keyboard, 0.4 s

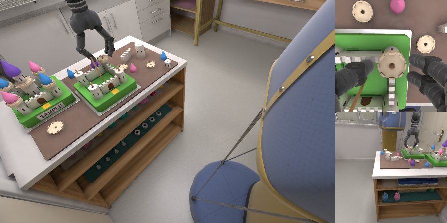R -328 360 621, 0 100 1, 72 -1 69, 51, tips 0 -38 177, 15 36 178, -15 36 178. Camera 1305, -5 79 61, 100 6 0

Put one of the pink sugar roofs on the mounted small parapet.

> d41 r24 w18 e5
